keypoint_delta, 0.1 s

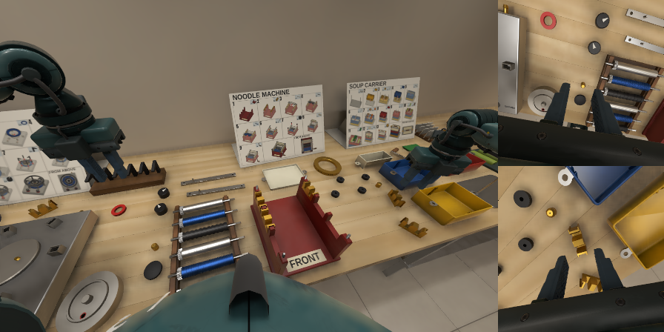R 521 393 354, -1 100 0, 97 0 -25, 38. L -309 263 266, -1 100 0, 96 1 26, 32. Base. Head 0 42. Camera 489, 0 67 74, 100 0 0

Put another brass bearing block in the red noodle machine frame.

R499507501500500499500500501 L500500500
